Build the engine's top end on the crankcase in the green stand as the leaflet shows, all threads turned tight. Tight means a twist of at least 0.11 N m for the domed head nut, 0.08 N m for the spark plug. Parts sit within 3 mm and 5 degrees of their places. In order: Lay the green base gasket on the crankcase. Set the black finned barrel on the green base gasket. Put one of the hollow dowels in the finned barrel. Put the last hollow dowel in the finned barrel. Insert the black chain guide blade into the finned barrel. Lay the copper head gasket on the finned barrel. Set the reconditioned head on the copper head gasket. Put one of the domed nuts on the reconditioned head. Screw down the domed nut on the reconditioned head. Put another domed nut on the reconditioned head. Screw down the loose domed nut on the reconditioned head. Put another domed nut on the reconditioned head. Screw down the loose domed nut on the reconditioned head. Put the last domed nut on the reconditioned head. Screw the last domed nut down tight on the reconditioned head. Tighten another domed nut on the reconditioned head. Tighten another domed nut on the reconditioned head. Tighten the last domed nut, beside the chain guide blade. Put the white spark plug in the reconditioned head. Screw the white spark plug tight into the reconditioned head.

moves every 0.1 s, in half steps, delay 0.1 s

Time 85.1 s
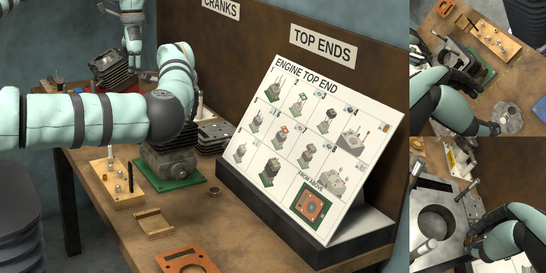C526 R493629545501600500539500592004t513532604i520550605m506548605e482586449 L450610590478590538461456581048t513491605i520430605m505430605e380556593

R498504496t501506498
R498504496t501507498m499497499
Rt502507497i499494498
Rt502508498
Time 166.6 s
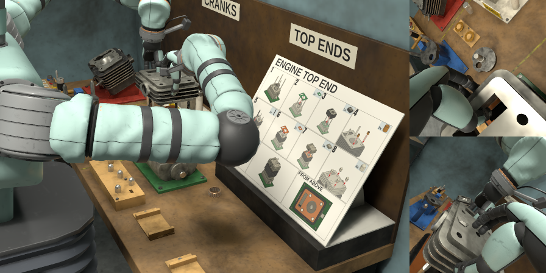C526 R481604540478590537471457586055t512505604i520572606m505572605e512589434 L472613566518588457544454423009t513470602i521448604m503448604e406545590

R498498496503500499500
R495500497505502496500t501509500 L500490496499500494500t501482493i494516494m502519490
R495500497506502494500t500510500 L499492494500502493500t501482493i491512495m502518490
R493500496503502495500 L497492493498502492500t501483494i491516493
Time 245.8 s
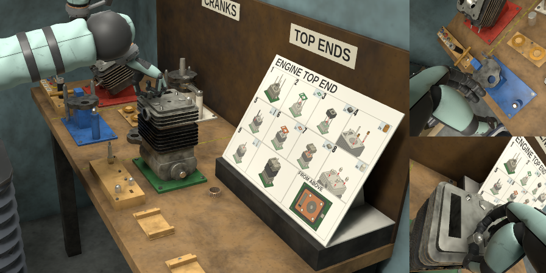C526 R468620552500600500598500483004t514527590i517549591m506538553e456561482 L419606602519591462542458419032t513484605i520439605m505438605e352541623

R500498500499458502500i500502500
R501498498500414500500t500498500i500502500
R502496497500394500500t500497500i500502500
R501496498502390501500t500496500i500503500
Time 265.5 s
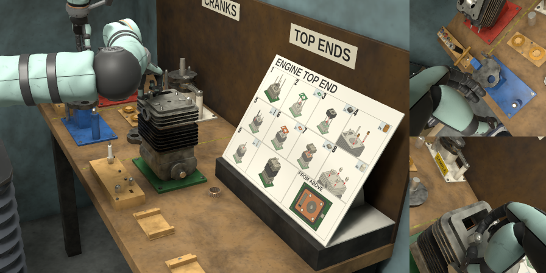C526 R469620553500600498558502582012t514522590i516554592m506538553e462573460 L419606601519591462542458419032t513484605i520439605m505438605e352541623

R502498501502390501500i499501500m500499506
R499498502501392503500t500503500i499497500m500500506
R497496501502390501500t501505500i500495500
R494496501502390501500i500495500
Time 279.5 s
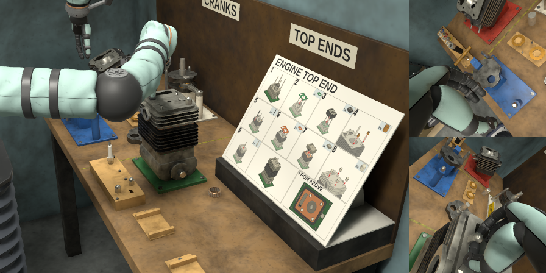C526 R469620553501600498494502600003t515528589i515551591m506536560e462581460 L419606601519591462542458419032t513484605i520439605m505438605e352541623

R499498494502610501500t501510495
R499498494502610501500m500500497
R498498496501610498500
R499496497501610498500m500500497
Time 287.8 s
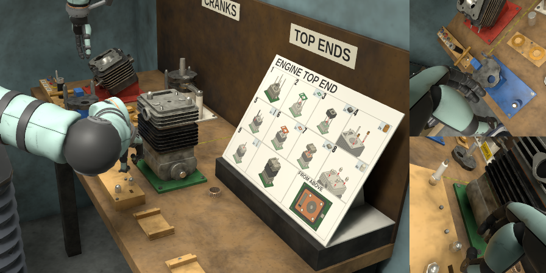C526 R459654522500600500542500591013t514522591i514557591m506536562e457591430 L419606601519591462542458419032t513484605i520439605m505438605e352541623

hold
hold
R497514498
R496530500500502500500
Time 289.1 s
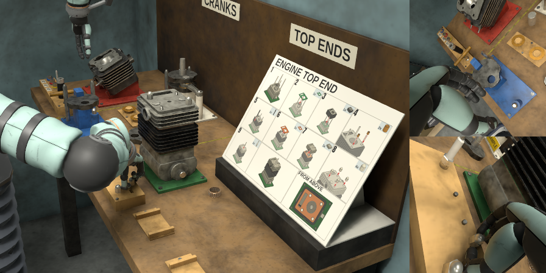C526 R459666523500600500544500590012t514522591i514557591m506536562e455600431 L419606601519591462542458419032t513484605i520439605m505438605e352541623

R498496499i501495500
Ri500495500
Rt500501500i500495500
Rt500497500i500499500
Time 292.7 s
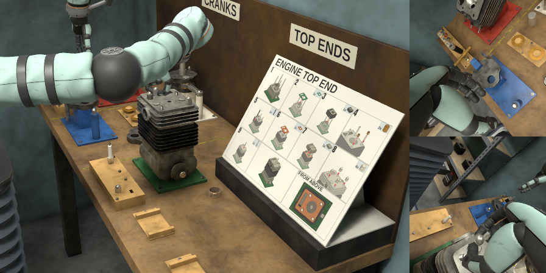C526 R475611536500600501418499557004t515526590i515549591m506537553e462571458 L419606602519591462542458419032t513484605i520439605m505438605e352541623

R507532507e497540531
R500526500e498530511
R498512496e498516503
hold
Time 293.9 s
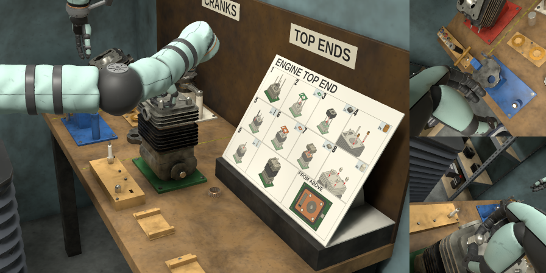C526 R477620538500600500414500551004t515526590i515549591m506537553e462581466 L419606602519591462542458419032t513484605i520439605m505438605e352541623

R499500497
hold
R499500497500508500500t500506497i501493497
R499500497498546499500t501509496i502491495
R500500496498588499500
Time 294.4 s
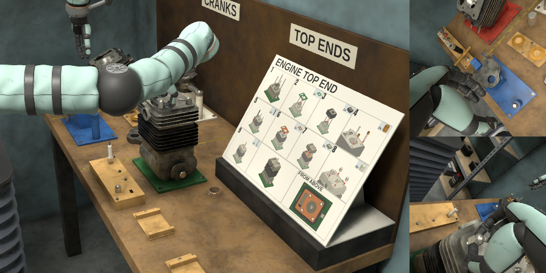C526 R477620538500600500418500558004t515526590i515549591m506537553e462581465 L419606602519591462542458419032t513484605i520439605m505438605e352541623

R502498494501606498500
R500498493503610499500
R499500494503610499500
R499500494503608499500
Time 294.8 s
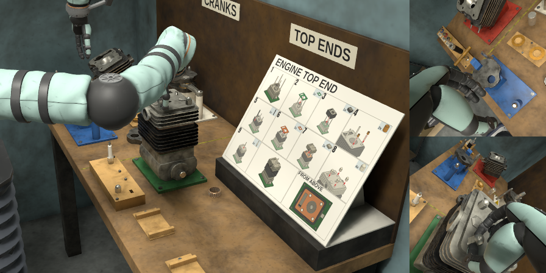C526 R477620538501600499484501599004t515527590i516549591m506537553e462579447 L419606602519591462542458419032t513484605i520439605m505438605e352541623

R497498493502610501500
R496498495502610501500
R495500497501610498500
R495498497501610498500
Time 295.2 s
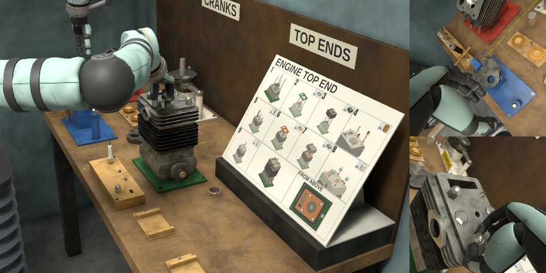C526 R477620537500600499562501578004t515527590i516549591m506537553e462569443 L419606602519591462542458419032t513484605i520439605m505438605e352541623

R495498497501610498500
R494498498501610498500e492454595
R494498498501610498500
R494498498498594499500t501506498i501493497
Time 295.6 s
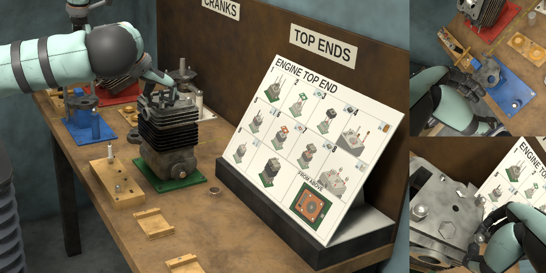C526 R477620536500600501600500506004t515527590i516549591m506537553e461561459 L419606601519591462542458419032t513484605i520439605m505438605e352541623

R497498501498516499500t500502499i500497499
R499498502500434500500t500499500i500501500
R499498497500398500500t500498500
R500498496500392500500t500497500i500502499
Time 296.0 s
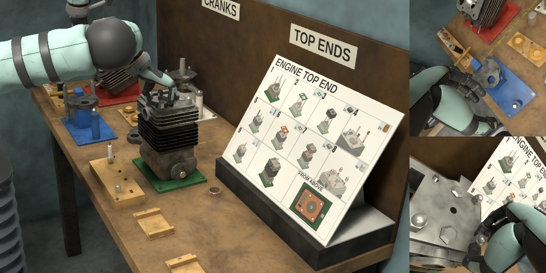C526 R477620537499600500599501513005t515526590i516551592m506537553e460559462 L419606602519591462542458419032t513484605i520439605m505438605e352541623

R500498500500390500500t500497500i500502499
R499496502503388499500t500496501i500503500
R499496502503390499500t500499500
R499496502502390501500i499503500m500499503
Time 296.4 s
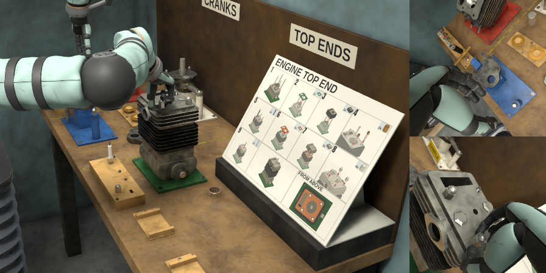C526 R477620537500600499557501582011t515522591i516553591m506537553e462569445 L419606601519591462542458419032t513484605i520439605m505438605e352541623

R499496502502390501500i499502500m500499506
R499496502502390501500t500503500i499497500m500500509
R499496502502390501500t500505500i500496500
R496496502502390501500i500495500
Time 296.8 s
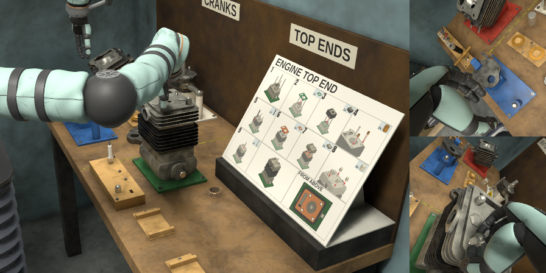C526 R477620537500600499478501598009t515524590i515554591m506536561e462577445 L419606601519591462542458419032t513484605i520439605m505438605e352541623

R492496502502390501500i500496500
R493496500501406498500t500502500i500501500
R496496500501482498500t500499499i500498499
R498496499498566499500t500503498i501495497m500500498e504494446
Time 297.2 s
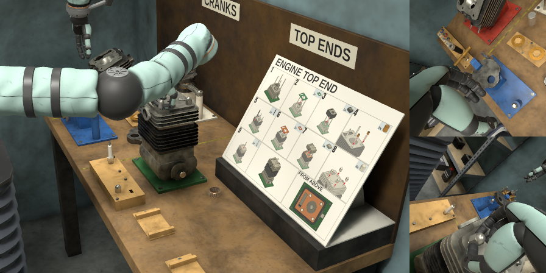C526 R477620538500600501421500561006t515526591i515552592m506537563e462581462 L419606602519591462542458419032t513484605i520439605m505438605e352541623

R499496494498602499500t501507496i502492496m500500497
R500496493501610498500t501508496
R499496494501610498500t501508497i501492497m500500497
R498496496503610499500i501491496
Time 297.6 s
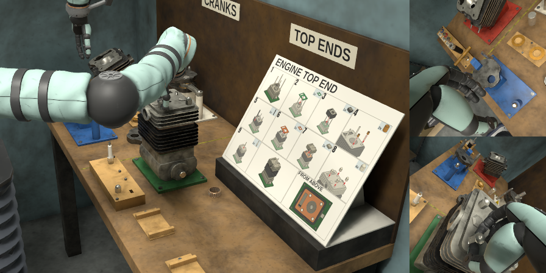C526 R477620537501600499484501599004t514527589i516550591m506537560e462578447 L419606601519591462542458419032t513484605i520439605m505438605e351541623

R496498495503610499500m500500497
R495496497502608501500t502508497i502491496
R497496498501610498500t502508497m500500497
R495496497501610498500
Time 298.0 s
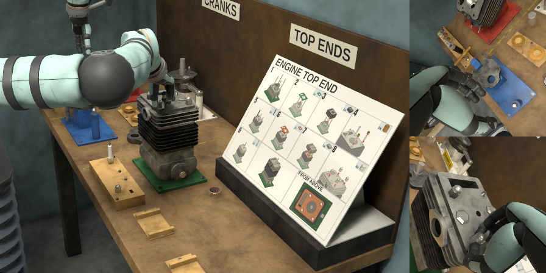C526 R477620537499600499562501579003t514528590i516549591m506537557e461568443 L419606601519591462542458419032t513484605i520439605m505438605e352541623

R495496497501610498500
R496496500499610497500i501491495m500500498
R496496500499610497500e482450607
R496496500499594497500t501506497i500493496
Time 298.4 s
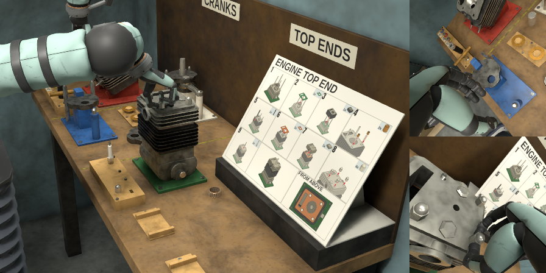C526 R477620536499600500600501507003t514528590i517549591m506537554e461560459 L419606601519591462542458419032t513484605i520439605m505438605e352541623

R497494501499518497500t501502499i500498499m500500501
R500496500499436497500t501500500i500501500
R501496498500398500500t501498500
R499496497500392500500t500498500i500501500
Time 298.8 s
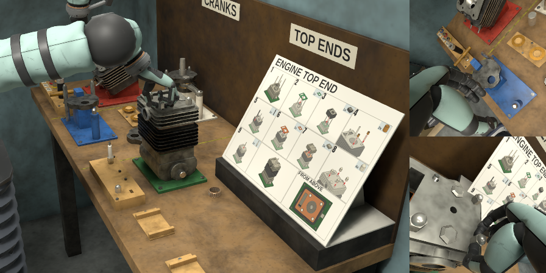C526 R477620537499600500599501513005t515527590i517551592m506537555e460558463 L419606602519591462542458419032t513484605i520439605m505438605e352541623

R501498498501390498500t500497500i500502500
R500498500501390498500t499496500i500503499
R499496502500390500500i500503499
R499496502502390501500t499499500i499503500m500500502
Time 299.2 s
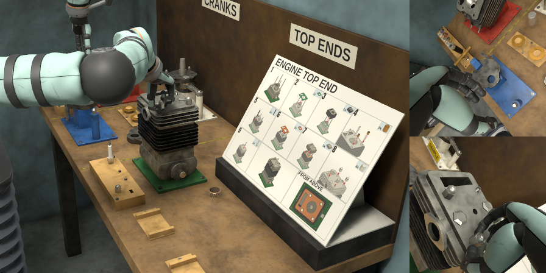C526 R477620537500600499557501582010t514523590i517553591m506537555e462567445 L419606601519591462542458419032t513484605i520439605m505438605e352541623

R499496502502392501500t500501500m500499504
R499498502502390501500t500502500i498498500m499499507
R498498503502390501500t501505500i499495500
R496496502502390501500
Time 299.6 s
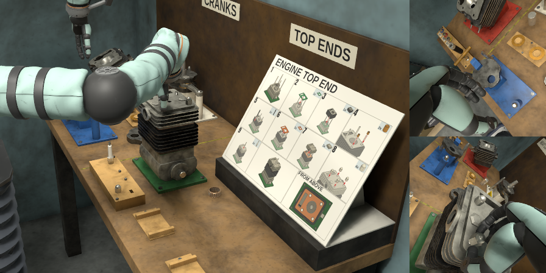C526 R477620537501600499478501597009t514523590i515554592m505536560e462575445 L419606601519591462542458419032t513484605i520439605m505438605e352541623

R494496501500390500500i500496500m500501501
R493496500500406500500t500502501i500500499
R496496500500484500500t500499500i500499499
R498496499498566499500t500501498i501496498
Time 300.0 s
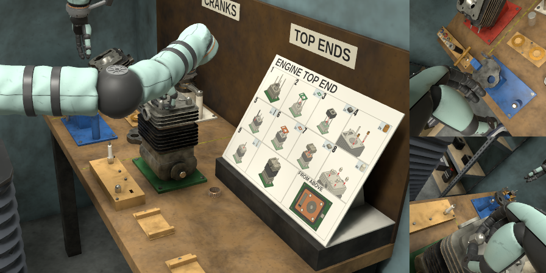C526 R477620538500600500421499561006t515526591i515552592m505537562e462580462 L419606602519591462542458419032t513484605i520439605m505438605e352541623

R499496494498602499500t500505497i501493497m500500497e501482416
R500498493501608498500t501508496i502491496
R499496494501610498500
R498496496501610498500t501508497i501491496m500500497
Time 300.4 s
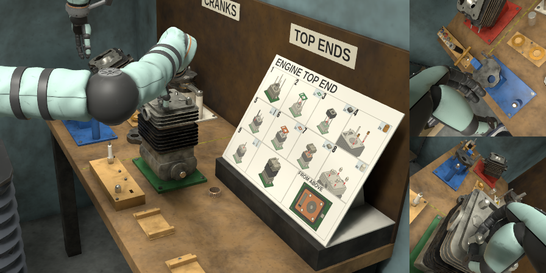C526 R477620537501600499483501599004t514527590i516550591m505537559e462577447 L419606601519591462542458419032t513484605i520439605m505438605e351541623

R496498495503610499500
R496498495503610499500m500500497
R495496497500610500500
R495496497501610498500m500500498
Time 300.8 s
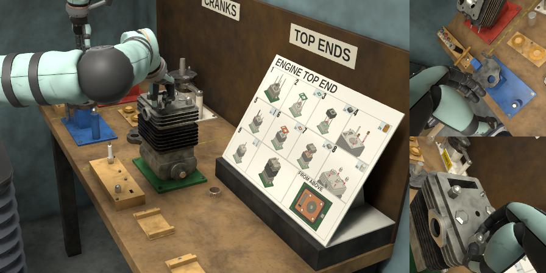C526 R477620537500600499562501578003t515527590i515550591m505537556e461566443 L419606601519591462542458419032t513484605i520439605m505438605e352541623

R495498497501610498500
R494496498501610498500i502491495m500500498
R496496500499610497500
R496494500499602497500t501508497i502490495m500501498
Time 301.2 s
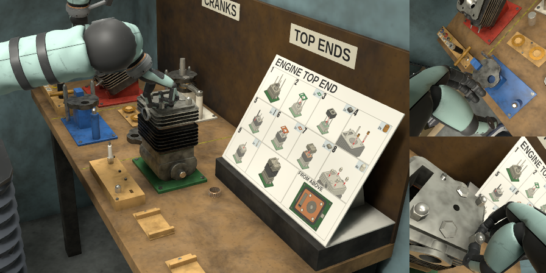C526 R477620536499600501600501506003t514528590i515549591m505537554e461558459 L419606601519591462542458419032t513484605i520439605m505438605e352541623

R497494501499564497500
R498494499
R499494497498504499500
hold
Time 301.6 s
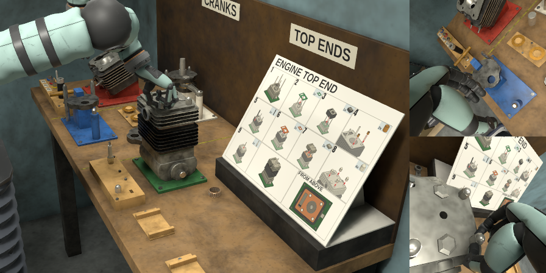C526 R477620536500600501595500469003t514528590i515549592m505538553e457553472 L419606602519591462542458419032t513484605i520439605m505438605e352541623

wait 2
Rt502507497i502491495
R498494499t501503499i501495498
R499490497t499500500i499500500
R501490498500478500500t499499500i499501500
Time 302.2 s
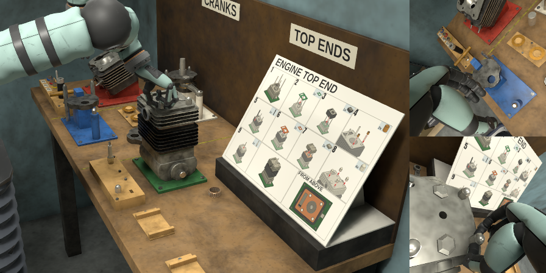C526 R477620536500600500595500468004t514527590i516549592m505538553e457553472 L419606601519591462542458419032t513484605i520439605m505438605e352541623

R500494500500440500500t500499499i500502499
R501496498500414500500t500498499i500502499
R500496496500406500500t500497500i500503499e518542412
R500498496502404501500t500495500i499505499m500499504
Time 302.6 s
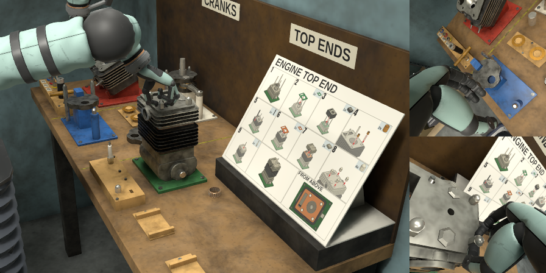C526 R477619537500600500600500507007t514525590i515551592m505538553e460557462 L419606602519591462542458419032t513484605i520439605m505438605e352541623

R501498498502404501500i499504500m500500505
R500498500500404500500t501500500m500500505
R499498502500404500500m500500505
R499498502502404501500m500500504
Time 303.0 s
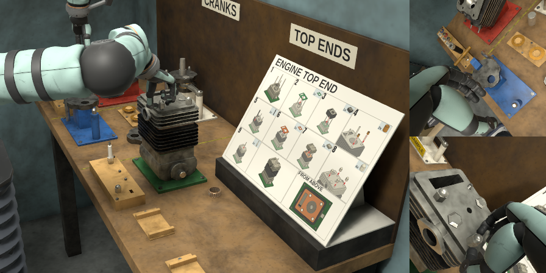C526 R477619536500600499570501572013t514521590i514556592m505537557e461565446 L419606601519591462542458419032t513484605i520439605m505438605e352541623

R499498502502404501500m500499504
R499498502502404501500
R499498502502404501500m500500501
R496496502502404501500t500505500i501495500
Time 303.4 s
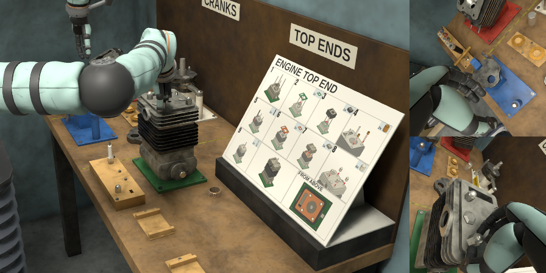C526 R477619537501600499504501600011t515522590i514556592m505536562e462572443 L419606601519591462542458419032t513484605i520439605m505438605e352541623

R494496501500404500500
R494498501500404500500i501495500
R494496501500404500500i500496500
R496496500500450500500t500497500i500499499e495512556
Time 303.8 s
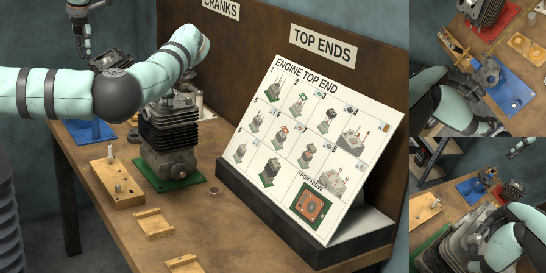C526 R477619537500600500436500577006t515526590i515552592m505537562e463579456 L419606601519591462542458419032t513484605i520439605m505438605e352541623

R497498498498534499500t500501499i501496498
R499498494498592499500t500505497i501494496m500500497
R500496493501608498500t501508496i501492495
R500496493501610498500i501493496
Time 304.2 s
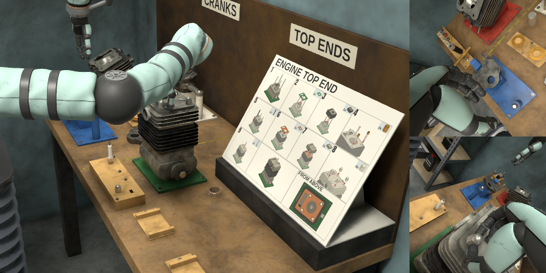C526 R477619538500600499445501583005t514526590i516550591m505537561e462581454 L419606602519591462542458419032t513484605i520439605m505438605e352541623

R500496496501612498500t501507497i502491496m500500497
R498496496503612499500t501507498
R496496495503610499500m500500497
R496496495502608501500m500500497
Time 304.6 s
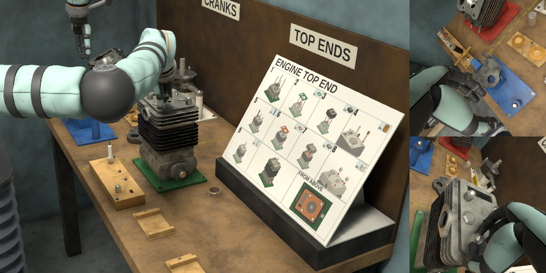C526 R478619537501600499525501597004t515527590i516549591m505537557e462572442 L419606602519591462542458419032t513484605i520439605m505438605e352541623

R496496495503610499500
R495496497501612498500m500500498
R495496497501610498500
R496496500501608498500e487448599
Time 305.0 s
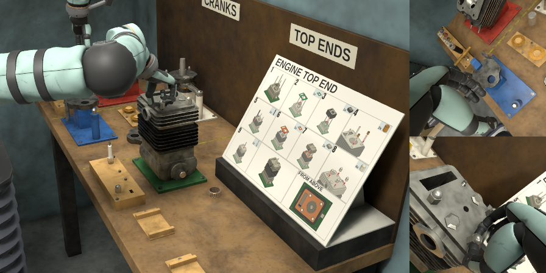C526 R477619536499600500589501546004t515527590i516549591m505537554e462564451 L419606601519591462542458419032t513484605i520439605m505438605e352541623

R496496500499610497500t501508496m500501499
R497496498499562497500t501504498i500496498
R500496500499472497500t501500500i500500501m500500501
R501496498500412500500t501499500i500501500m500499501
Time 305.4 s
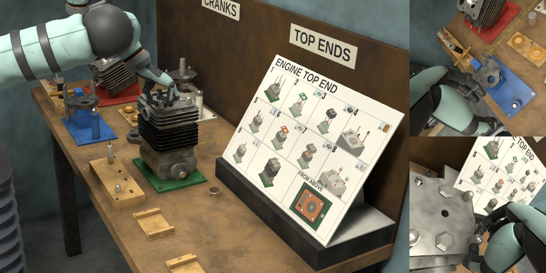C526 R477619536500600500598500480004t514527590i516549592m505538553e459555468 L419606602519591462542458419032t513484605i520439605m505438605e352541623

R502496497500394500500t500498500i500502500
R502498497500390500500t500498500i500502499
R500498500502390501500t499497500i500503499
R499498502502390501500t499497500i500503499e497530441
